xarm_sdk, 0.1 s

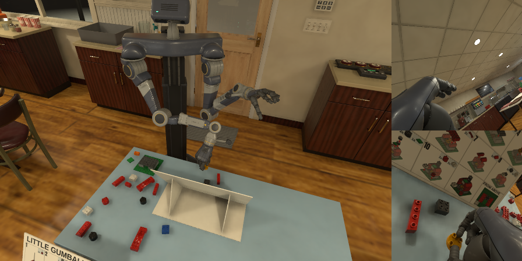R 407 152 34, 0 0 -100, 79 -62 0, 8, tips 18 31 106, 18 62 108, 6 44 65, -10 41 58, -21 41 53. L 467 391 448, 90 24 -38, -36 -10 -93, 96, tips 15 12 123, 21 -106 124, 4 -106 125, -13 -107 122, -28 -104 102. Base. Camera 1244 -9 955, -78 10 -61, 10 99 3
right.set_servo_cartesian([407.2, 151.6, 33.7, 179.8, -0.1, 51.7])
right.set_gripper_position(67)
right.move_thumb(18.2, 30.9, 106.5)
right.move_index(17.9, 62.4, 108.1)
right.move_middle(6.4, 44.4, 65.4)
right.move_ring(-9.9, 41.1, 58.4)
right.move_little(-21.2, 40.8, 52.7)
left.set_servo_cartesian([467.0, 390.9, 447.8, -112.0, 0.1, -75.0])
left.set_gripper_position(850)
left.move_thumb(15.0, 12.0, 123.1)
left.move_index(21.1, -105.7, 124.2)
left.move_middle(4.0, -106.2, 125.3)
left.move_ring(-12.5, -106.9, 121.6)
left.move_little(-28.2, -104.4, 102.2)
base.move(0.0, 0.0, 0.0)

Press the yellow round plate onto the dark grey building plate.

right.set_servo_cartesian([394.9, 106.5, 44.5, 179.8, -0.1, 53.8])
right.set_gripper_position(0)
right.move_thumb(18.2, 35.5, 104.3)
right.move_index(18.8, 56.5, 105.3)
right.move_middle(6.4, 44.5, 64.1)
right.move_ring(-10.3, 42.1, 56.9)
right.move_little(-21.0, 41.3, 52.2)
left.set_servo_cartesian([466.9, 390.1, 448.1, -112.0, 0.2, -74.9])
base.move(0.1, 0.0, 0.0)
